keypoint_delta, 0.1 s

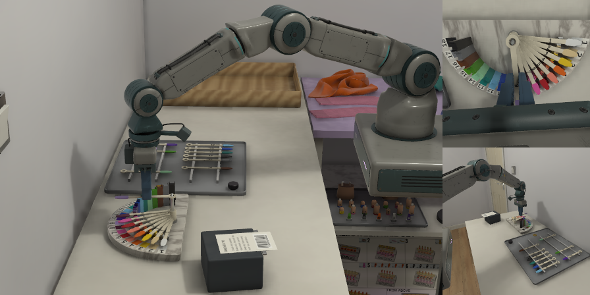R -164 714 1497, 0 100 0, 7 0 -100, 7. Base. Camera 806, 0 37 93, 100 0 0

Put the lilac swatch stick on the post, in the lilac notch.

R500504500500499493499499507 B500500500
